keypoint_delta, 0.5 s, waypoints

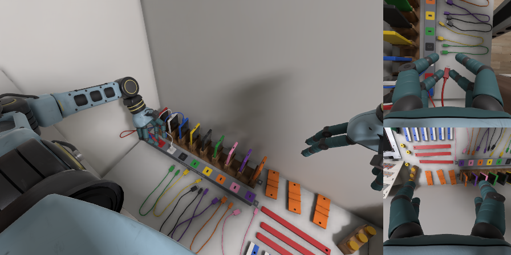R 319 345 188, 0 100 0, -82 0 57, 112, tips 19 -66 131, 19 66 131, -19 66 131, -19 -66 131. L -137 578 412, 38 87 -32, -53 -8 -84, 29, tips 19 22 131, 19 -22 131, -19 -13 130, -19 11 130. Base. Camera 772, 0 78 63, 100 0 0

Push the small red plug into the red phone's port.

R500500500500500500500500500 L540427503388526551418529519t500500500i500500500m500512495r500488495
